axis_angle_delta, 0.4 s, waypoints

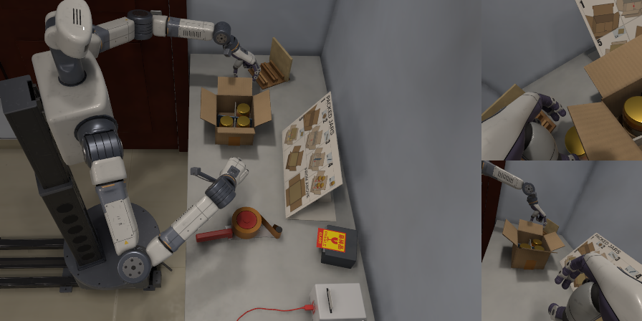R 448 -284 222, 10 41 -91, 78 53 33, 31, tips 15 24 124, 24 70 126, 6 69 125, -10 41 66, -21 39 59. L 724 194 136, -6 -16 -98, -94 35 0, 62, tips 15 -8 124, 24 -85 126, 6 -85 125, -10 -40 66, -21 -39 59. Base. Camera 53 -1085 1550, 28 51 -81, 92 -39 7

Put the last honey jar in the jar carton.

right position: 0.0 0.0 0.0; thumb: 0.0 0.0 0.0; index: 0.1 0.0 0.0; middle: 0.0 0.0 0.0; ring: 0.0 0.0 -0.1; little: 0.0 0.0 0.0
left position: -0.4 -0.8 -4.9; gripper: 6.2; thumb: 0.0 0.0 0.0; index: 0.0 0.0 0.0; middle: 0.0 0.0 0.0; ring: 0.0 0.0 0.0; little: 0.0 0.0 -0.1
base: 0.0 0.0 0.0
